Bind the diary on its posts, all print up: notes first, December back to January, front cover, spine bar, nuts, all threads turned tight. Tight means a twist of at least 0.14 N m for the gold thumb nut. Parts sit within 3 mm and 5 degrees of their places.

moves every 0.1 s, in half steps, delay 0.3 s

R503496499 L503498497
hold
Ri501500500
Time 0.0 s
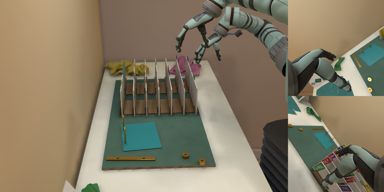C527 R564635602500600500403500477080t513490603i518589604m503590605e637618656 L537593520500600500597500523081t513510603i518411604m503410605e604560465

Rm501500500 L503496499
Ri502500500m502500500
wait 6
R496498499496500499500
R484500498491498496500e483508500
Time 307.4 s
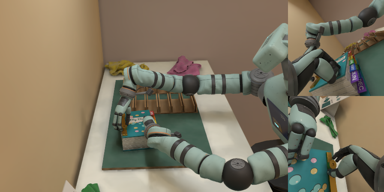C527 R474679543500600500446500416031t513517605i520561605m505562605e544661597 L499683542494577563536561429000t518463568i514457605m505464562e563666450

hold
Rt500503500i500498500m500498500
R502500501t500505500i500496501m500496501
Rt500505500
R502500501t500499500i500495500m500495500
Rt500499500i500493500m500494500
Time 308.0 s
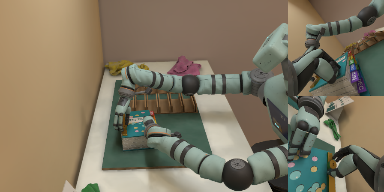C527 R474679543500600500452500412030t513518605i520561605m505561605e544660596 L499683542494577563536561429000t518463568i514457605m505464562e563666450

Ri500494500m500494500
R502500501501502498500i500499500m500495500
R502500501500518500500t501508498i499496498m500497498
R502500501500538500500t502521494i498490496m500492495
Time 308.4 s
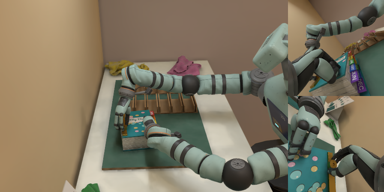C527 R474680543500600500452500412023t513519605i520555606m505555605e544661596 L499683542494577563536561429000t518463568i514457605m505464562e563666450

R501498503500554500500t503531488i497485494m500487493
R501498503500562500500t504532487i497484494m499485493
R502498501500566500500t505532487i497483494m499484493
R499498502500566500500
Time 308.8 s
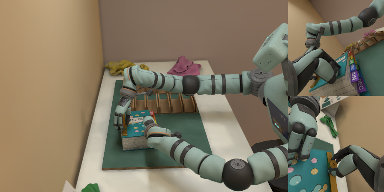C527 R474680543500600500440500420019t512521604i520553605m505553605e544662598 L499683542494577563536561429000t518463568i514457605m505464562e563666450

R499498502498566499500t507531487m499484492
R501498503498566499500
R501498503500566500500t510532487
R501498503500568500500
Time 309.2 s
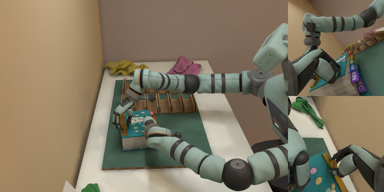C527 R474680543500600500409500458018t509522604i521552605m506553605e545661601 L499683542494577563536561429000t518463568i514457605m505464562e563666450

R501498503500568500500e495476455
R501498503500566500500
R501498503500558500500t512531487i495484493
R501498503500548500500
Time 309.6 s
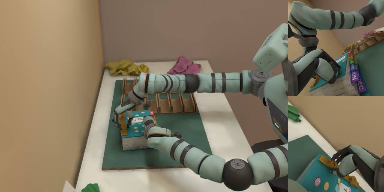C527 R474680543500600500400500506016t507523604i522551605m503553605e544659596 L499683542494577563536561429000t518463568i514457605m505464562e563666450

R502498501500528500500t516531486i496483492m501486493
hold
hold
Rt518531486
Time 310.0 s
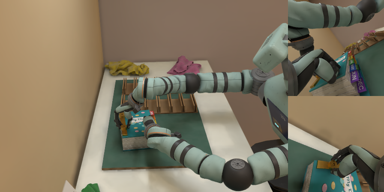C527 R474680543500600500412500547015t504523603i520552605m503552604e544654587 L499683542494577563536561429000t518463568i514457605m505464562e563666450

hold
Rt519531486i495482493
hold
Rt520531485i495482492
Rt514525491i496486494m501489495
Rt506509499i499495499m500496499
Rt500499500i501500500m500501500 Li500502499
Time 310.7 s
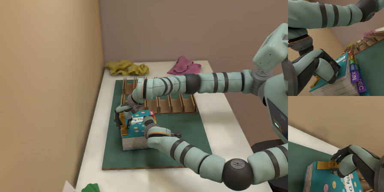C527 R474680543499600500414500550015t505524603i522551605m503552604e544654586 L499683542494577563536561429000t518463568i514457605m505464562e563666450

Rt500499500i500501500m499501500 Li500502499
R502498501t501499500i500502500m500501500 Li500502499
Rt501498500i499503500m500502500 Li500502499
Rt503495500i500507500m500505500 Li500502499
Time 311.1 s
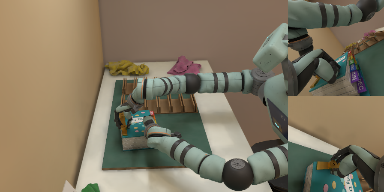C527 R474680543499600500414500550018t504522604i522552606m504553605e544654586 L499683542494577563536561429000t518463568i514457605m505464562e563666450

Rt507494501i499508500m501508500 Li500502498
Rt507496501m501505500
Rt505499500i498503499
Rt503501500m501500500
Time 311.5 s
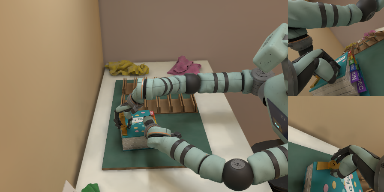C527 R474680543500600500414500551024t505519603i522556606m503556605e544654586 L499683542494577563536561429000t518463568i514457605m505464562e563666450

Ri499500500
hold
hold
R502486501t500494500i500506500m500507500 L501496503
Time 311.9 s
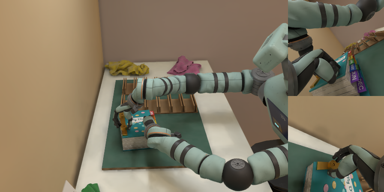C527 R474680543500600500414500551032t512517604i520562605m505561605e544654585 L499683542494577563536561429000t518463568i514457605m505464562e563666450

R501470503t500488500i500512500m500512500 L503478499
R503454510t500484500i500516500m500516500 L503456486i500501499
R504442521t501486500i500513500m500513500 L508440471i500499500
R502440538500502500500 L513442451i500499500
R500444554 L513450436i500499500
